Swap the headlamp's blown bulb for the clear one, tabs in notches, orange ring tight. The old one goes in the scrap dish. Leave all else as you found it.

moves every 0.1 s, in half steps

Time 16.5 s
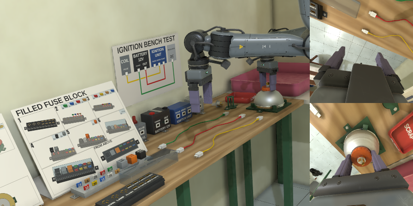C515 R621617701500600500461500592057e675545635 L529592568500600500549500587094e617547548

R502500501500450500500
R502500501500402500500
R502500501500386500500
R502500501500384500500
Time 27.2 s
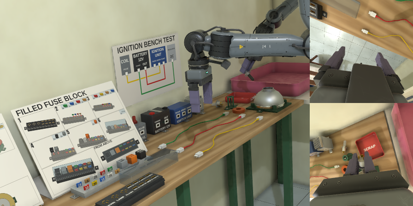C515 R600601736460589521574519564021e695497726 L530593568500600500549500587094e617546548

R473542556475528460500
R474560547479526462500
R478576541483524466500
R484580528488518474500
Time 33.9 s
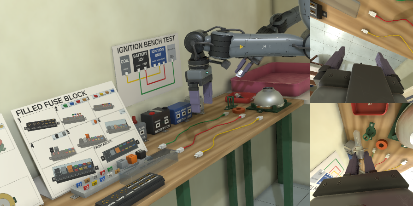C515 R590598710435576501566558452021e703515708 L530593568500600500549500587094e617546548

R554496483462554540500e586496421
R556494484457550542500e575498417
R556494484454546542500e563500414
R556494484451544543500
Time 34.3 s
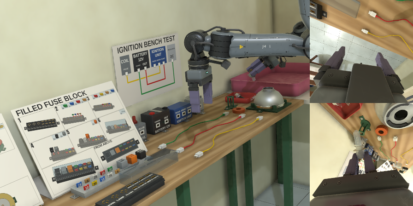C515 R603596707416554507524549416021e720515690 L530593568500600500549500587094e617546548

R557494483448538544500
R557494483447534543500
R554494483447528543500
R548498482452522541500
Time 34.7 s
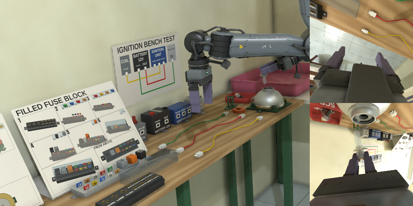C515 R615595703405529513491513401021e727516673 L530593568500600500549500587094e617546548

R532508489468512527500
R515518495483504513500
R502514501
R498508499
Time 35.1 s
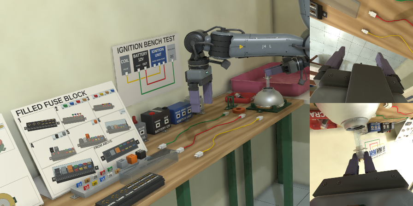C515 R618597702403521513486500401021e726519667 L530593568500600500549500587094e617546548

hold
R500502500
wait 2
R500506500
R500516500
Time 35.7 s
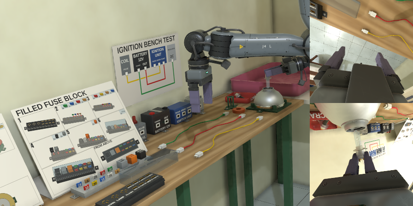C515 R618598702403521513486500401021e725519667 L530593568500600500549500587094e617546548

R500530500
R500542500500502500500
R500542500
R499536497
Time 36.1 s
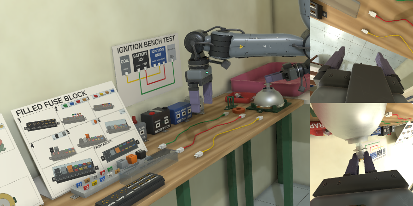C515 R618606702403521514486500401021e721524667 L530593568500600500549500587094e617546548

R500526500
R500518500
R500512500
R500510500
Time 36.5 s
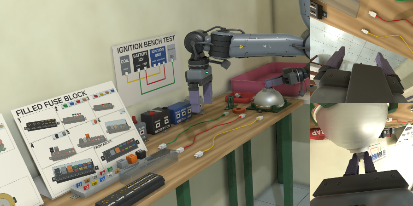C515 R618611702403521514486500401021e718526667 L530593568500600500549500587094e617546548

R500506500
R500502500
hold
hold
R500502500500500500514
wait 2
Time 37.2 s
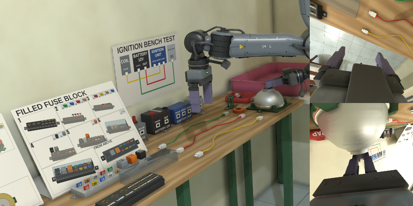C515 R618611702403521514486500401021e718527667 L530593568500600500549500587094e617546548

hold
hold
hold
R508492498
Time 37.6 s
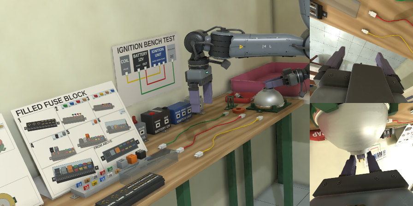C515 R618611702403521514486500401035e718527667 L530593568500600500549500587094e617546548

R524476495499500497500
R515464495500498484523
R481458493501496463500
R447464492501496447526
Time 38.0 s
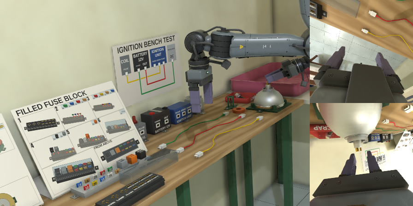C515 R617604700409539512488503401038e725519669 L530593568500600500549500587094e617546548

R431484487503494437500
R429502486501492431500
R431510487499490432500
R436516490498490433500
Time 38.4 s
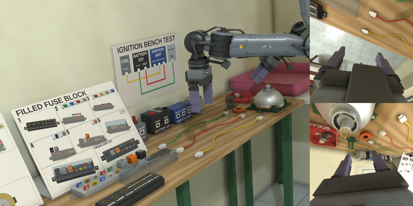C515 R602604697438578507497507400061e719521681 L530593568500600500549500587094e617546548

R442524491499490434500
R449536493499490439504
R452546495497490447500
R457558493495490453512
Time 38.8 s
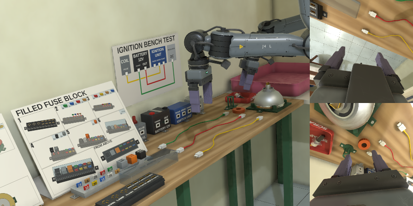C515 R590612696475597504508506400061e690536689 L530592568500600500549500587094e617546548

R463572492495492457500
R468576491495494465513
R476570490496494475500
R487552495499496483500
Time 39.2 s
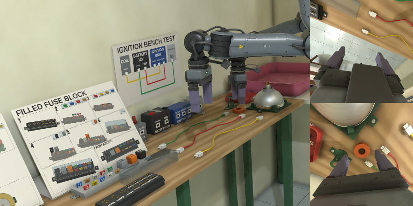C515 R584628694498600500513501401077e664541687 L529592568500600500549500587094e617546548

R496524500
R500506500
hold
hold
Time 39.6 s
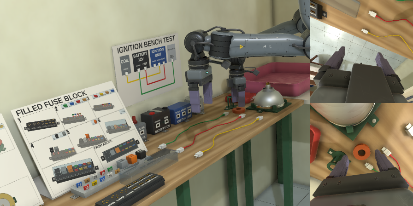C515 R584629694500600501514501401077e660541687 L530593568500600500549500587094e617546548

R500520500498500499494
R501538498
R501540498
R500532500
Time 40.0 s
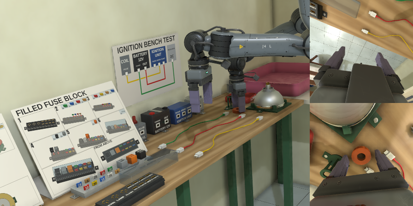C515 R584637694501600500514500401072e658541688 L530593568500600500549500587094e617546548

R499516502
R500504500
hold
R500500500500500500460
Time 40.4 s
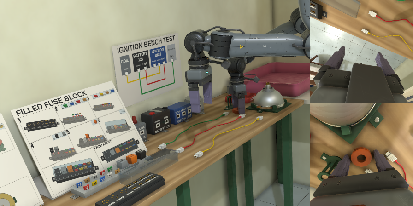C515 R584638694500600500514500401065e658541688 L530593568500600500549500587094e617546548

R500500500500500500460
R500500500500500500460
R500500500500500500490
R500500500500500500490
R500500500500500500490
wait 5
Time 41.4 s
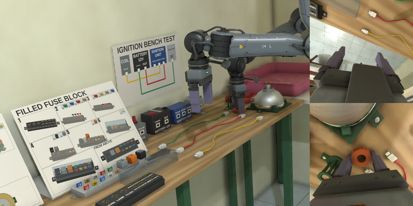C515 R584638694500600500514500401057e658541688 L530593568500600500549500587094e617546548

R503470499500494500500
R509436501500486500500
R518416506500470500500
R526410506500454500500
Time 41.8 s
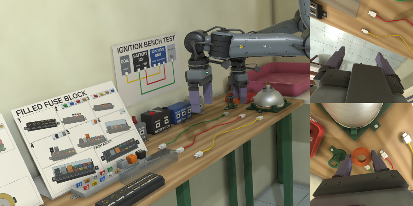C515 R586623694499600500530500405057e662540688 L530593568500600500549500587094e617546548

R533420508500448500500
R534438509500450500500e514480543
R539448509500452500500e518448592
R557454513499444497500e534426611
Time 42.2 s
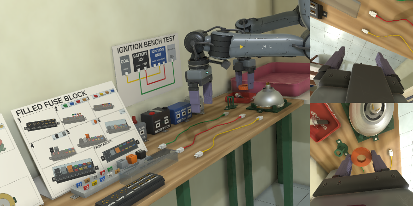C515 R594610696499600501563502423057e667535699 L529592568500600500549500587094e617547548

R580466517499434497500e555418600
R596484515499430497500e570412586
R600496515498432499500e573416565
R588500517498440499500
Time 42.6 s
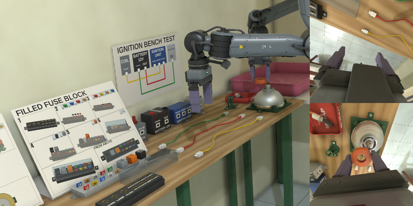C515 R614606700500600501593500463057e681517718 L530593568500600500549500587094e617547548

R567500512498454499500
R534500506498476499500
R508500502
R500500500500500500500
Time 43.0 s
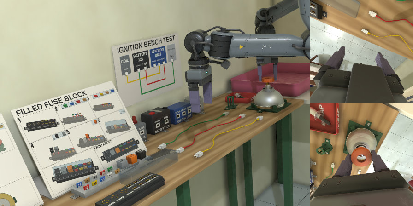C515 R621606701500600500598500479057e688510721 L529592568500600500549500587094e617547548

hold
hold
R500510500
R500520500
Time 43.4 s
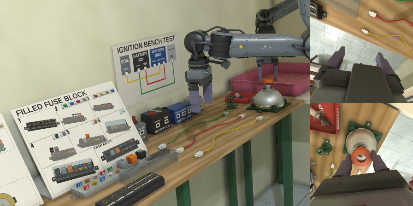C515 R621608701500600500598500479057e688511720 L530593568500600500549500587094e617547548

R500534500
R500540500500494500500
R500532500500462500500
R499518502502426501500
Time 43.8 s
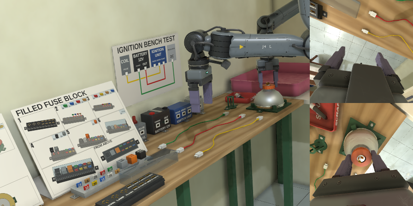C515 R621615701500600500600500499057e687513719 L530593568500600500549500587094e617547548

R501508503501410503500
R502504501500408500500
R498500499500408500500
R498500499500408500500
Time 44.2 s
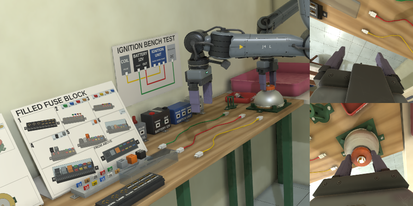C515 R621616701500600500578500563057e685511721 L530593568500600500549500587094e617547548

R499500497500408500500
R502500497500408500500
R501500498500408500500
R503500499500408500500
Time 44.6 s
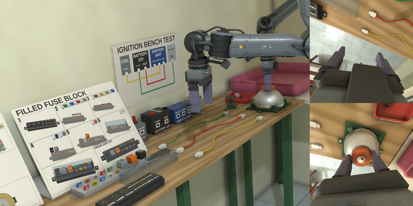C515 R621616701500600500519500598057e683508724 L530593568500600500549500587094e617547548

R503502499500408500500
R501504498498414499500
R501504498499448497500
R501504498500482500500
